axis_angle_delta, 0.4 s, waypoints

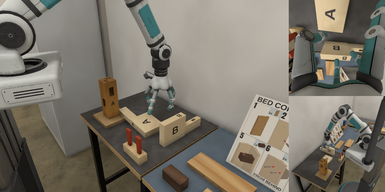R 568 104 967, 0 0 -100, 86 -51 0, 86, tips 0 -52 147, 111 -36 131, 30 41 147, -30 41 147, -112 -37 129. Base. Camera 220 -682 1434, 29 85 -44, 94 -34 -4

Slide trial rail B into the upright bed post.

position: 3.1 -3.5 0.1; rotation: 0.00 -0.01 -1.00 24.4; gripper: 8.8; thumb: 0.0 0.0 0.0; index: 0.2 -0.1 -0.2; middle: 0.1 0.1 0.0; ring: -0.1 0.1 0.0; little: 0.0 0.0 0.0
base: 0.0 0.0 0.0
